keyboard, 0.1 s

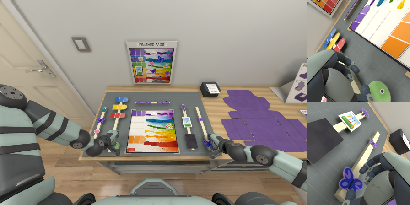R 322 640 226, 0 100 -1, 0 1 100, 24, tips 14 14 91, 13 65 92, 5 36 62, -8 34 56. L -220 642 247, 1 100 1, -9 1 -100, 16, tips 14 -19 90, 14 -59 91, 5 -37 60, -9 -34 54. Base. Head 0 50. Camera 683, 0 76 64, 100 0 0

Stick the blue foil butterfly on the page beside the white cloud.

R> d1 f4 x1 L> a5 s4 z4 thumb 0 4 0 index 0 -4 0
